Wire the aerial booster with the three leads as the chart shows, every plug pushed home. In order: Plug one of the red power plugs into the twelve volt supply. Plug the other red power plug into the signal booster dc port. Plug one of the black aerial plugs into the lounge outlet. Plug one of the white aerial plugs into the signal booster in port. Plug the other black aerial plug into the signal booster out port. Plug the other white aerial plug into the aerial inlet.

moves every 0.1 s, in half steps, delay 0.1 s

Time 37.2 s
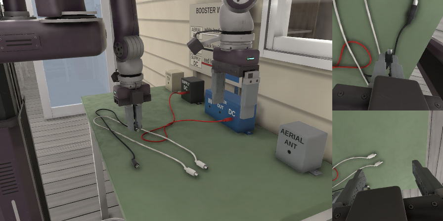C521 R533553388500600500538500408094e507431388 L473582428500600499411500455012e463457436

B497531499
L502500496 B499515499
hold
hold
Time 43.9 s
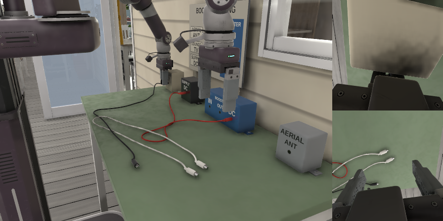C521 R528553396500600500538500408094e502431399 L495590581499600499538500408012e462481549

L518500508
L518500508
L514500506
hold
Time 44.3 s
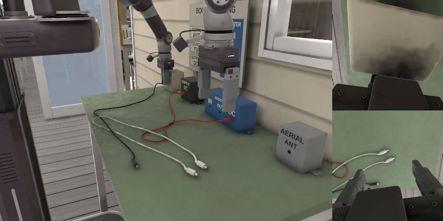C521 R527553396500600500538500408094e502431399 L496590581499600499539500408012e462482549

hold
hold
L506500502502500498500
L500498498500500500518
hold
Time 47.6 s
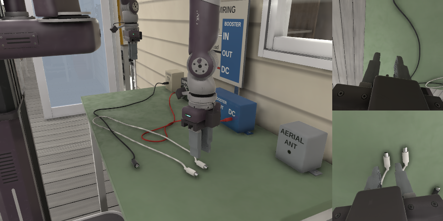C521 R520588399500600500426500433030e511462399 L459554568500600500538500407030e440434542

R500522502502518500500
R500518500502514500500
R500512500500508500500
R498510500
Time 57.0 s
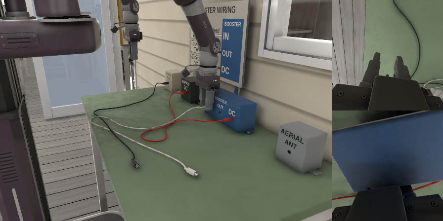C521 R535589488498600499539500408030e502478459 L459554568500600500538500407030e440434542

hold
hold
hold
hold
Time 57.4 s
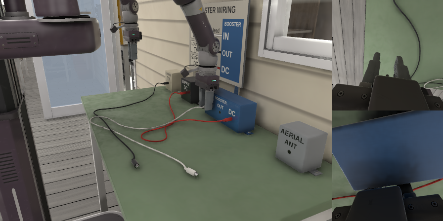C521 R534589488498600499539500408030e502478459 L458554568500600500538500407030e440434542

hold
hold
Re494510492
Re486518488 Le500502500
Re486522486 Le502502502
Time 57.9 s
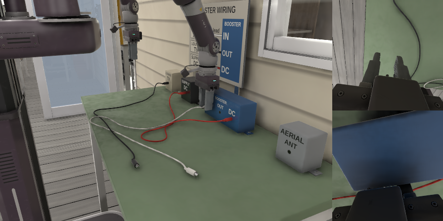C521 R534589488498600499539500408030e502479458 L459554568500600500538500407030e439434542

R496492496e486510488
R482476486e486476490 Le502500500
R466458474500504500500
R448456452500522500500
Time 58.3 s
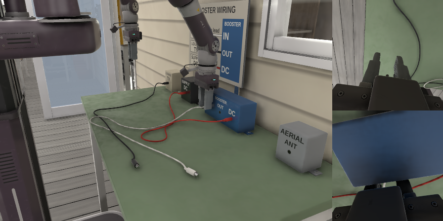C521 R533587487498600499539500408030e499479456 L459554568500600500538500407030e440434542

R436466432500540500500
R432480416500552500500
R432492406500556502500
R432498400500556502500
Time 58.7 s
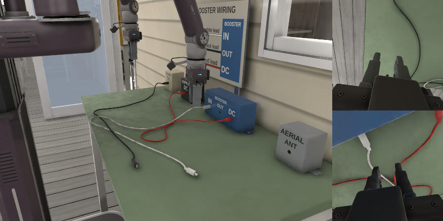C521 R521580474499600500515500401030e495463451 L458554568500600500538500407030e440434542

R430500400500556500500
R430500400498556500500
R432500402498556502500
R432500402500556502500
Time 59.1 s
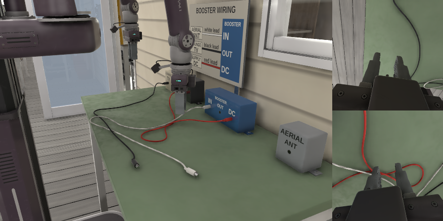C521 R508580453499600501474501403030e492456441 L459554568500600500538500407030e440434542

R430500402500556500500
R430500400498556500500
R436500404496552500500
R454502426496538500500e490498456
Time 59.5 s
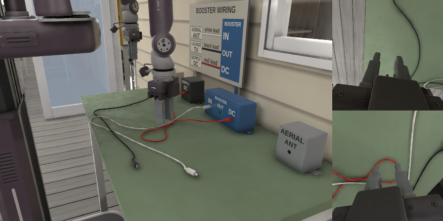C521 R494580433499600501438501422030e484454427 L459554568500600500538500407030e440434542

R470504458498524500500e520500482 Le502500498
R478504476500516500500
R478504480502514500500
R482504476500514500500e508504484 Le500500498
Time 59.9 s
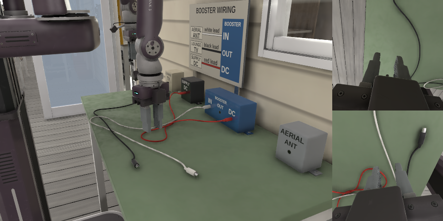C521 R487581422500600501423500437030e485454420 L459554568500600500538500407030e440434542

R480502474500516500500e510504482 Le500500496
R482502472500516500500e512504480 Le500500496
R476510462500522500500e518514466 Le500502498
R464520446498532500500e524528444 Le500502498
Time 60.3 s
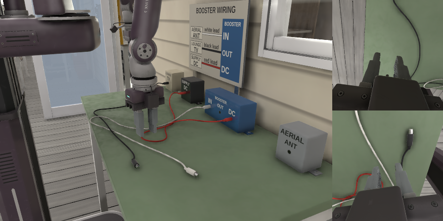C521 R483582416500600501416500446030e487455415 L458554568500600500538500407030e439434542

R460526444498534500500e522536436
R468524454498528500500e518536442
R480516474498518500500e512524464
R490506490
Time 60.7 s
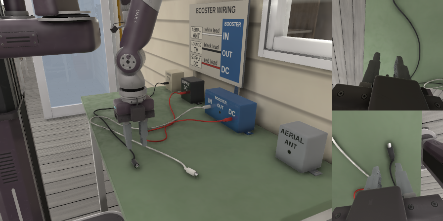C521 R477587406500600501406500465030e491461403 L459554568500600500538500407030e439434542

hold
hold
R500508494500492498500
R500518488500486498500
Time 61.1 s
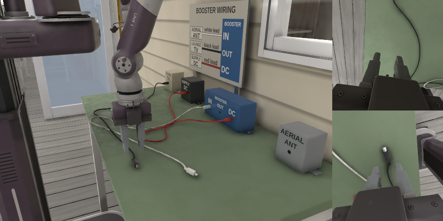C521 R475588405500600500405500468030e492463401 L459554568500600500538500407030e439434541

R500522486500486500500
R500520488500488500500
R500520494500492500500
R500520498
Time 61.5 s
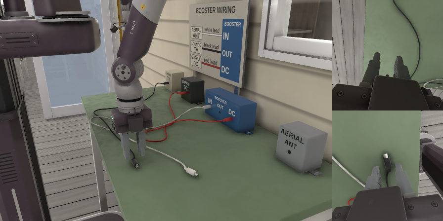C521 R476592402500600500409500459030e492467398 L459554568500600500538500407030e439434541

R498518500
R498516500500500500485
R500514498
R498510498
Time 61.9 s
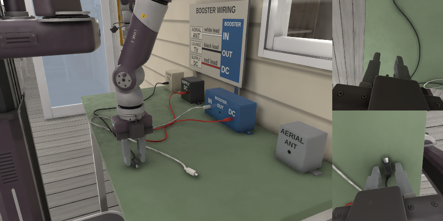C521 R476596402500600500409500458022e493471398 L459554568500600500538500407030e439434541

hold
R498500500
R498498500500500498485
hold
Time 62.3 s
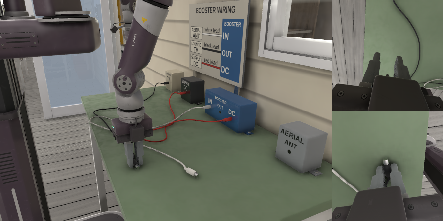C521 R476598402500600500409500458015e493473398 L459554568500600500538500407030e439434541

R498500500500500500500
hold
Re500500498 Le506496506
hold
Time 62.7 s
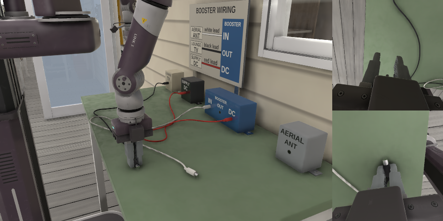C521 R476598402500600500409500458012e493473398 L459554568500600500538500407030e439434541

hold
hold
hold
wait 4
R504470504500496500500
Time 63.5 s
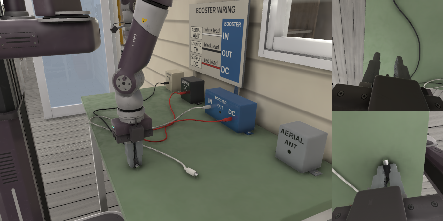C521 R476598402500600500409500458012e493473398 L459554568500600500538500407030e440434542

R512442512500490500500
R528430526500476500500
R546436540500458500500
R564456556500446500500
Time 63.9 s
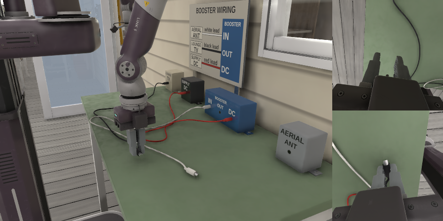C521 R479588405500600500413500451012e493463403 L459554568500600500538500407030e440434542

R578480568502442500500
R586494572502442502500
R588498572502442500500
R586498572502442500500e530502556 Le500500498
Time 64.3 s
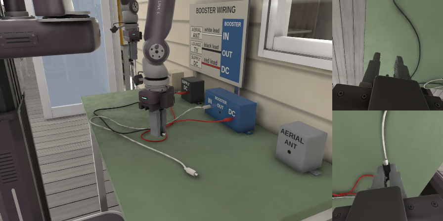C521 R494583419500600499440499420012e495455418 L459554568500600500538500407030e440434542

R584498568502444498500
R570500556500454498500
R554502546502464500500
R546500540502468500500
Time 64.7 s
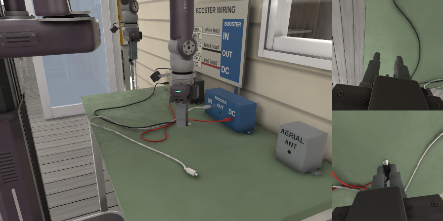C521 R511582433500600499474499403012e501456429 L459554568500600500538500407030e440434542

R542500536502470500500
R538498530500476498500
R528498522500482498500
R520500516500484498500
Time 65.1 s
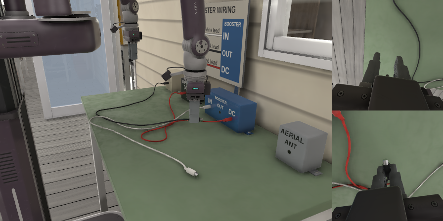C521 R520583442499600500495500400012e504458434 L459554568500600500538500407030e439434542

R520498520502484500500
R520498520502484500500
R524498520502484500500
R522500520500484500500
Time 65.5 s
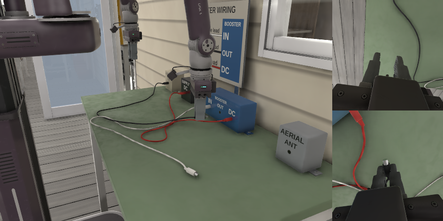C521 R525583446500600500507500400012e505459436 L459554568500600500538500407030e439434542

R536498530500476500500
R552498544500466498500
R554498546500464498500
R542500536500470498500
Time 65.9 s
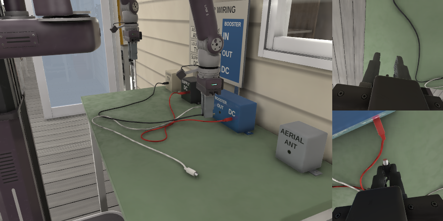C521 R532583453499600500525500403012e506462439 L459554568500600500538500407030e439434542

R524498520502484500500
R508498506502494500500
hold
hold
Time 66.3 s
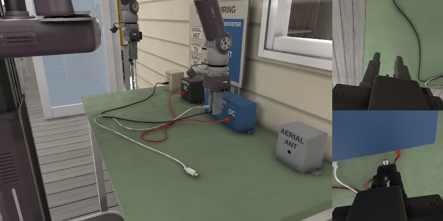C521 R538583459499600500538501408012e507466441 L459554568500600500538500407030e439434542

R500498498
R498500504
R496508514
R492514524
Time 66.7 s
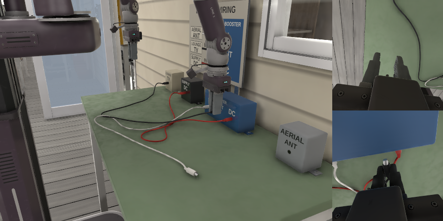C521 R538583459500600501538501408012e507466442 L459554568500600500538500407030e439434542

R490518532
R492518534
R494518532
R498514528
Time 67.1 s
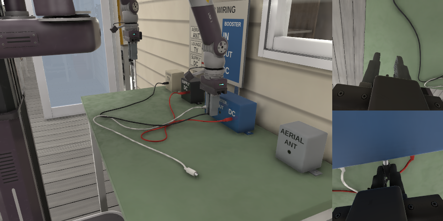C521 R537587465499600500538500408012e506470446 L459554568500600500538500407030e439434542

R504508520
R510504512500500498500
R510500506
R510498504
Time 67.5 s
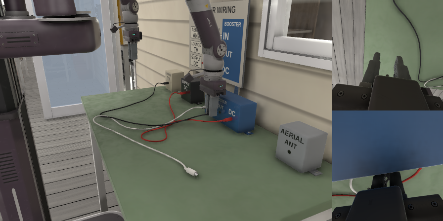C521 R538590470500600500538500408012e506474449 L459554568500600500538500407030e439434542

R512498502
R510498502
R510498502
R510498504
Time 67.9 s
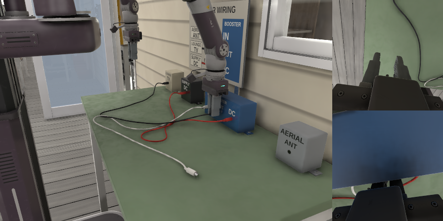C521 R540590471500600500538500408012e506475449 L459554568500600500538500407030e439434542

hold
R508498502
hold
hold
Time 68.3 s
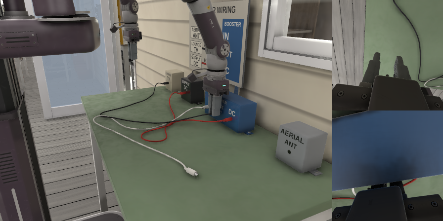C521 R540589471499600500538500408012e506476449 L458554568500600500538500407030e440434542

hold
R508498502
R512498504
R514498506
R516498506
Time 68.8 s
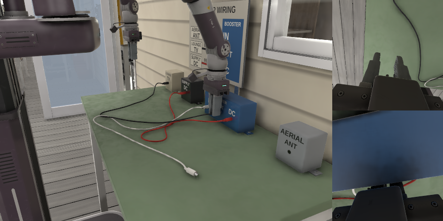C521 R541589471499600499538500408012e506477449 L458554568500600500538500407030e440434542

R518498506
R522498508
hold
hold
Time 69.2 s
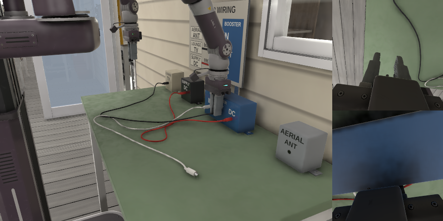C521 R542589472498600499538500408012e507478449 L458554568500600500538500407030e440434542

hold
hold
R506500502502500498500
R500500498500500500518
R498500498
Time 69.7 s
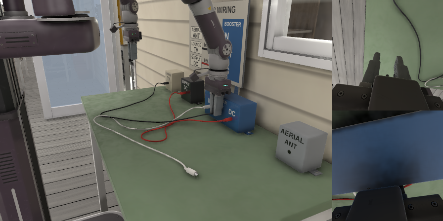C521 R542589472499600499538500408017e507478449 L458554568500600500538500407030e440434542

hold
hold
hold
hold
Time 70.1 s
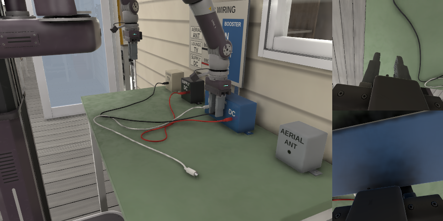C521 R542590472498600499538500408030e507477449 L459554568500600500538500407030e439434542

hold
hold
R482474486
R466452470500504500500
